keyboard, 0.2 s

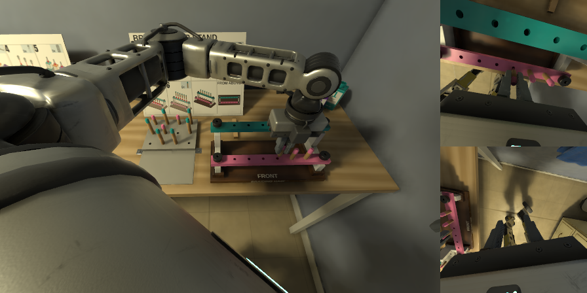R 334 259 32, 0 100 0, 42 0 -91, 42. L 170 363 270, 0 100 0, 100 0 2, 12. Base. Head 37 53. Camera 491, 0 79 61, 100 0 0

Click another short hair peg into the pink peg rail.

L> f5 w1 x12
